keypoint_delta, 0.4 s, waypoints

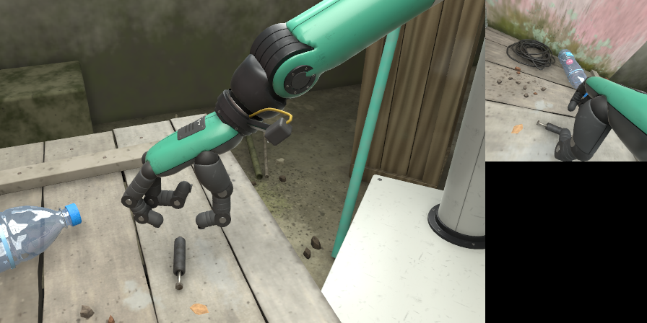R -88 436 525, -6 99 -8, -100 -6 0, 25, tips 24 26 133, 25 90 136, 9 54 92. Camera 504, 0 53 85, 100 0 0

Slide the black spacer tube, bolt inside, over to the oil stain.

R542461507456502497450482498t500500500i500500500m500500500
